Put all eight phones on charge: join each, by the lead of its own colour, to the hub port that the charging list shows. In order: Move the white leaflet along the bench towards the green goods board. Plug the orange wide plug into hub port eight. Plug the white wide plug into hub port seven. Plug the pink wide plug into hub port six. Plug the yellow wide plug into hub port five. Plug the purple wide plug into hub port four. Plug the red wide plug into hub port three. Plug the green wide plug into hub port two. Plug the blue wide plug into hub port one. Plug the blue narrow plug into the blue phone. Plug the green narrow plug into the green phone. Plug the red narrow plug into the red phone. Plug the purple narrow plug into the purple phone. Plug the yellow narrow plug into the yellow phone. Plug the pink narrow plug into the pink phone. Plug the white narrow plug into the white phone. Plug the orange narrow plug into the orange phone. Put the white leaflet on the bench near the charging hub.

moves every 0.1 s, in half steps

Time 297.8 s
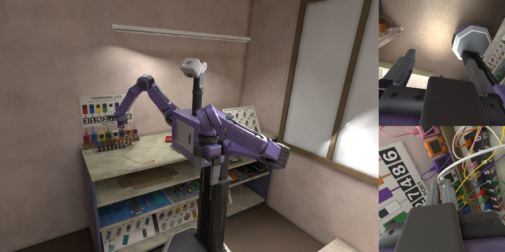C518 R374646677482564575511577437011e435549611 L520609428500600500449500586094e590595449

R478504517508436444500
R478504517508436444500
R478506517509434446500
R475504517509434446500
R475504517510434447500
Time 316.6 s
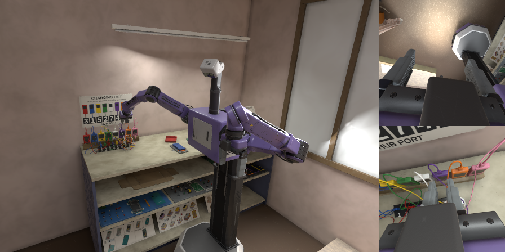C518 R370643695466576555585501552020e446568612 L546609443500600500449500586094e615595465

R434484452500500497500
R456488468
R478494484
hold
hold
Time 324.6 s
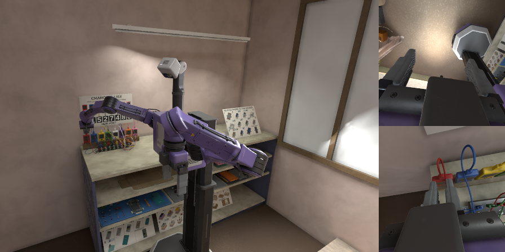C518 R308654664467577555586500552017e386580584 L493609412500600500449500586094e563595433

R569454498478518501500
R593462517468528501500
R617466532458536501540e545416539
R636466537453544501540
R648464536449550499540
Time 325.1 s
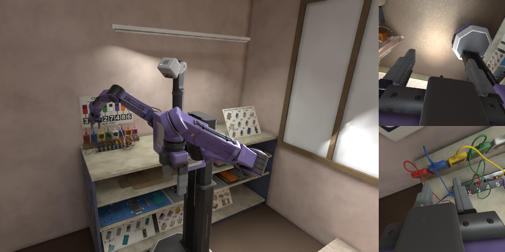C518 R328645667475588541594512532055e395563589 L493609412500600500449500586094e563595433

R652462535449552496515
R655462533451554492500
R655462533453554488500
R655460533455556484500
R657460532458556481500e539474551
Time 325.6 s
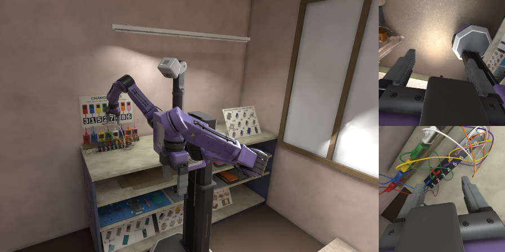C518 R361637674491599514599511489070e408550600 L493609412500600500449500586094e563595433

R657458532459558479500e533482550
R656458530462558476500e522494549
R656456530464558472500e510504550
R656456530466556468500e493518550
R655454533466556465500e495522559
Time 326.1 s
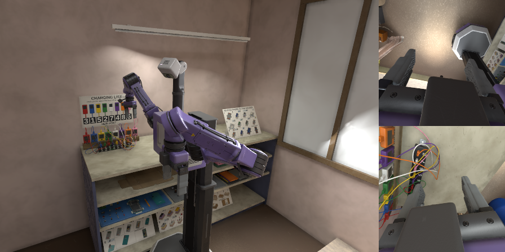C518 R392628679506599489587489452070e413548611 L493609412500600500449500586094e563595433

R654454534469554463500e489532568
R648454533471552462500e490540573
R637458532477546463500e489544571
R611464527482536466500e501536564
R580474520488526474500e505526549
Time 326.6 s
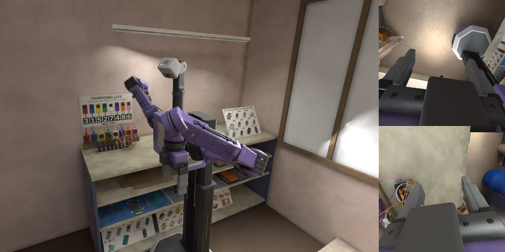C518 R425618687523589461554455428070e411555625 L493608412500600500449500586094e563595433

R548484511492516483500e501520532
R525492506496508491500e495514516
hold
hold
R500500500
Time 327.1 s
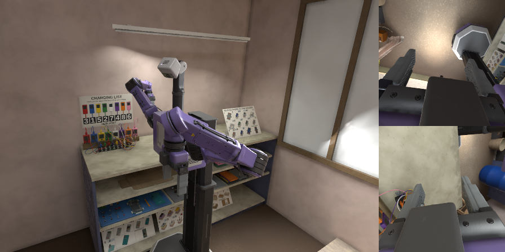C518 R432616688526586456545449427070e411558629 L493608412500600500449500586094e563595433

hold
B499500500
B496500500
B491500500
B485500500
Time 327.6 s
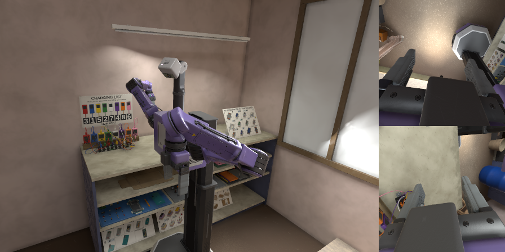C518 R433616689527586456545449427070e413558630 L495609413501600500449500586094e564595434

B479500500
B474500500
B469500500
B464500500
B459500500
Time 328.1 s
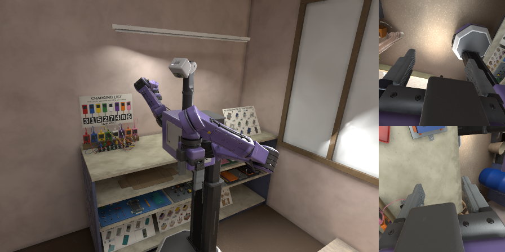C518 R445616696526586456545449427070e425558637 L506609420500600500449500586094e576595441

B454500500
B449500500
B445500501
B441500501
B438500500
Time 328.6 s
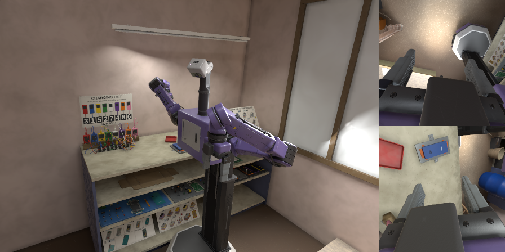C518 R470616711526586456545449427070e447558650 L532609435500600500449500586094e599595455

B434500500
B431500500
B428500501
B427500500
B424500500
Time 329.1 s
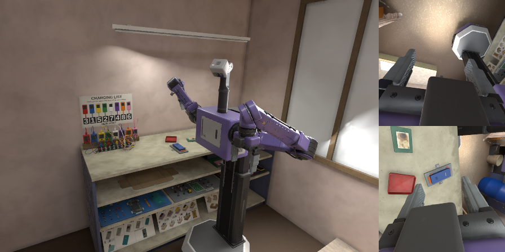C518 R497616727526586456545449427070e477558668 L559609451500600500449500586094e629595473

B423500500
B421500501
B420500501
B419500501
B420500500
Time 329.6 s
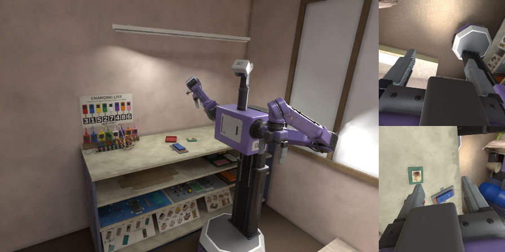C518 R535616750526586456545449427070e511558689 L598608474500600500449500586094e663595493

B420500500
B421500500
B422500501
B423500500
B425500500
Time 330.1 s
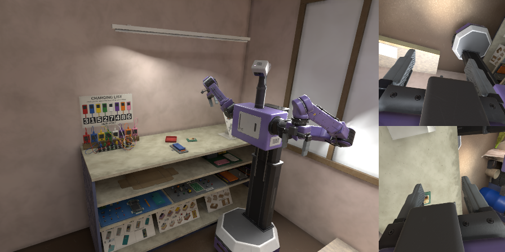C518 R569616770526586456545449427070e545558709 L632608494500600500449500586094e698595514

B427500500
B430500501
B432500501
B436500500
B439500500
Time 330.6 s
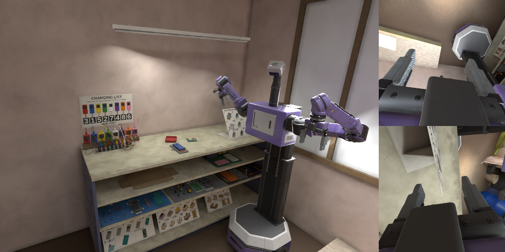C518 R598616788526586456545449427070e576558727 L662608512500600500448500586094e728595532

B443500500
B447500500
B452500500
B456500500
B461500501
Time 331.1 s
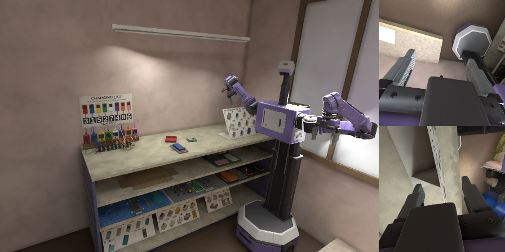C518 R618616800526586456545449427070e598558741 L682608524500600500448500586094e751595546

B466500501
B471500500
B476500500
B481500500
B487500500
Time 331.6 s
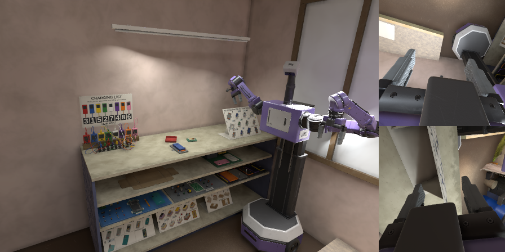C518 R630616807526586456546449427070e610558748 L694608531500600500448500586094e763595553

B493500500
hold
hold
hold
hold
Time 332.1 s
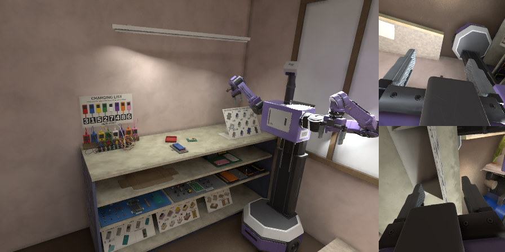C518 R631616808527586456545449427070e612558749 L695609532500600500448500586094e764595554

hold
R501514494
R502530486
R502556473
R505572466
